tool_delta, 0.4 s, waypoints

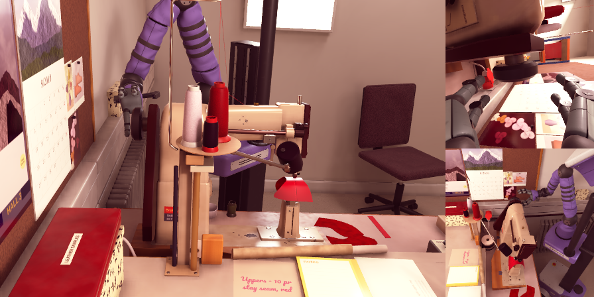R -248 391 1289, 17 15 -97, -8 -98 -16, 112, tips 19 -63 147, 18 66 147, -18 61 147, -18 -61 147. Camera 1515, 2 35 94, 100 -5 0

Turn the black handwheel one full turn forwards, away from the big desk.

R495514466515485561494t500501500i500496500m500500500r500500500
